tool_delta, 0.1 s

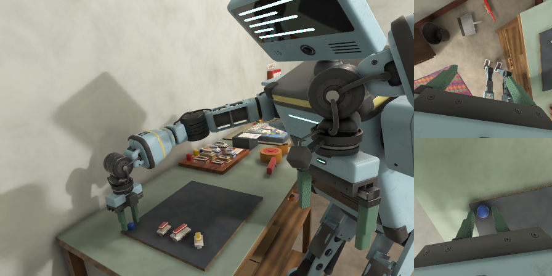R -302 506 747, 0 100 0, 55 0 84, 38. L 179 271 370, 0 100 0, -36 0 93, 110. Base. Camera 539, -3 30 95, 100 9 0

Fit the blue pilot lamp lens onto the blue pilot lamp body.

R500500508500500500500 B500500500
